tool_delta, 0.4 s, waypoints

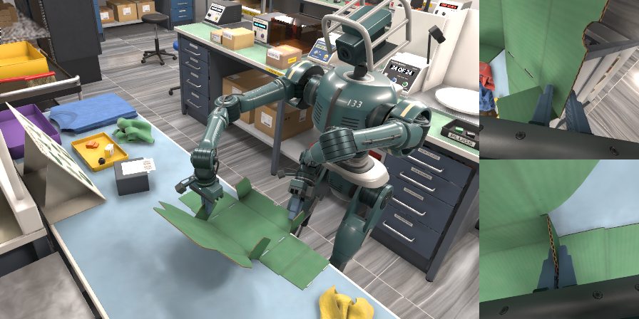R -74 823 922, 4 100 5, -73 0 69, 2. L 214 860 936, -28 69 -66, 49 70 52, 19. Base. Camera 1726, 2 56 83, 100 -4 0

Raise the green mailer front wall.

R500499501500500499498 L498484495499512501482 B500500500
